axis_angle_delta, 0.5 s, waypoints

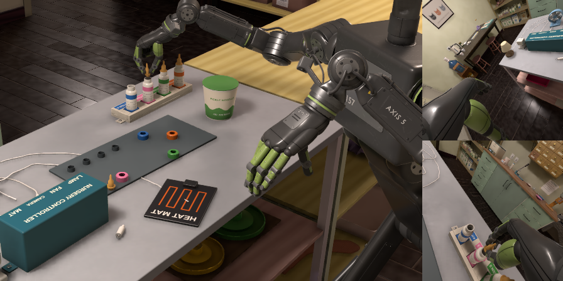R 371 -691 988, 8 1 -100, 83 -55 6, 6, tips 14 36 124, 24 56 125, 6 57 125, -10 43 56, -22 42 51. L 483 267 1185, 0 0 -100, -100 0 0, 96, tips 15 12 123, 21 -106 124, 4 -106 125, -13 -107 122, -28 -104 102. Base. Camera 1067 1164 1840, -39 -78 -48, -90 43 4

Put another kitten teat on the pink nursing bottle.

right position: -0.1 -0.1 -1.3; rotation: 0.01 -1.00 0.01 1.7; gripper: 0.0; thumb: 0.0 0.9 -0.3; index: -0.1 -0.5 -0.2; middle: 0.0 -0.6 -0.3; ring: 0.0 0.0 0.0; little: 0.0 0.0 0.0
left position: 0.0 0.0 0.0; rotation: -0.53 -0.84 -0.03 0.1
base: 0.0 0.0 0.0
